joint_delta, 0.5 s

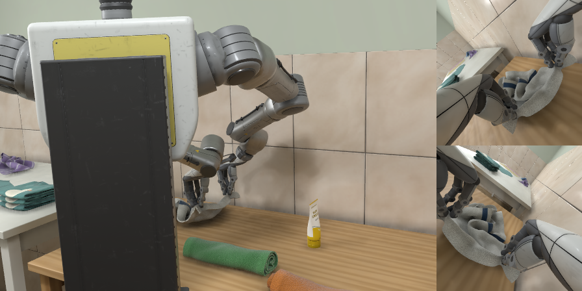R joints 61 43 -81 60 113 -31 -43, 756 -249 85, 1 3 -100, 60 80 3, 0, tips 17 41 135, 26 56 136, 5 54 135, -11 51 132. L joints 70 -5 -98 61 43 -86 129, 628 -144 86, 1 1 -100, -82 -57 -1, 0, tips 17 -42 135, 26 -56 136, 10 -57 136, -11 -52 132. Torso joints 862. Base. Camera -967 -155 592, 98 -4 -19, -5 -100 -5

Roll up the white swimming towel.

R536540439580458556628500t507545474i492474487m501488493r500500500 L513546516576486478503500t507454474i493525487m496515492r500500500 B500500500
